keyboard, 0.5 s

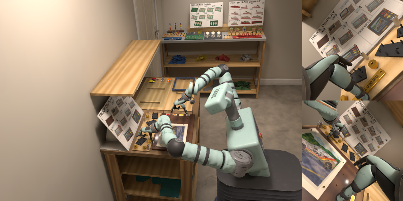R 90 974 1393, 0 100 0, -98 0 21, 61, tips 13 -11 103, 13 89 104, 5 37 62. L -150 1052 1249, -28 96 6, 94 29 -20, 59, tips 13 11 103, 13 -85 105, 5 -37 62. Base. Camera 1085, -5 53 85, 100 10 0

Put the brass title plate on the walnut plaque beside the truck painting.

R> x1 L> a9 w6
